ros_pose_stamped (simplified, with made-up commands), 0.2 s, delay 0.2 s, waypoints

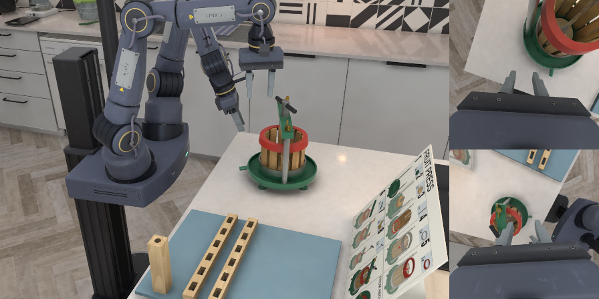R 467 -138 328, 0 0 -100, -94 -33 0, 45. L 379 39 138, 36 7 -93, 19 -98 0, 35. Base. Camera 643 -1261 789, -21 85 -49, 97 23 -1
right_pose: {position: {x: 0.4671, y: -0.1382, z: 0.3282}, orientation: {x: -0.817, y: 0.577, z: 0.000, w: 0.001}}
right_gripper: {position: 0.0447}
left_pose: {position: {x: 0.3786, y: 0.0394, z: 0.1376}, orientation: {x: -0.977, y: -0.096, z: -0.188, w: 0.016}}
left_gripper: {position: 0.0352}
base: {forward: 0.0000, left: 0.0000, turn_left: 0.000}

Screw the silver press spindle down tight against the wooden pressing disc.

finished: true
